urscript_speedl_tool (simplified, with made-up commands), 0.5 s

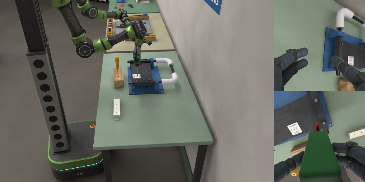R -6 771 1516, -13 99 4, -20 1 -98, 35, tips 0 -26 128, 12 26 130, -12 26 130. L -23 840 2004, 48 79 -39, 5 -47 -88, 41, tips 0 30 145, 12 -29 146, -12 -29 146. Base. Camera 1049, -1 57 82, 100 1 0

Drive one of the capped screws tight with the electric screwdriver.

right: speedl(in_tool([0.005, 0.037, 0.031, -0.06, -0.01, 0.01]), a=5)
right: rq_move(213)
right: set_thumb([0.000, 0.000, 0.000])
right: set_index([0.000, 0.000, 0.000])
right: set_middle([0.000, 0.000, 0.000])
left: speedl(in_tool([0.000, 0.000, 0.000, 0.00, 0.00, 0.00]), a=5)
left: rq_move(171)
left: set_thumb([0.000, 0.000, 0.000])
left: set_index([0.000, 0.000, 0.000])
left: set_middle([0.000, 0.000, 0.000])
set_base([0.000, 0.000, 0.000])
